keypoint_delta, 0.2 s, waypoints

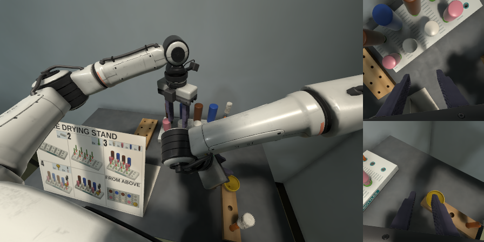R 143 404 202, 58 78 25, 30 8 -95, 35. L -15 362 371, 0 100 0, 82 0 -58, 58. Base. Head 20 44. Camera 561, 0 70 72, 100 0 0

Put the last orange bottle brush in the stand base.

R482503467515502474498499470 L500500500 B500500500 E500500
